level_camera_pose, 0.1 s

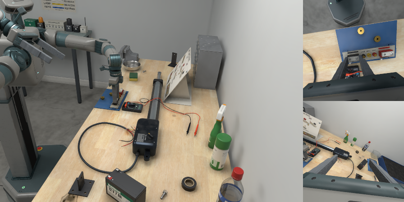R -367 361 905, 85 50 -15, -1 -27 -96, 128. L -182 772 1293, 0 100 0, 14 0 99, 43. Base. Camera 1721, 3 51 86, 100 -6 0
R408590476585550485499473404128 L455693573500600500514500599043 B500500500

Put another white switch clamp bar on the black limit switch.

L455693574500600500514500599058
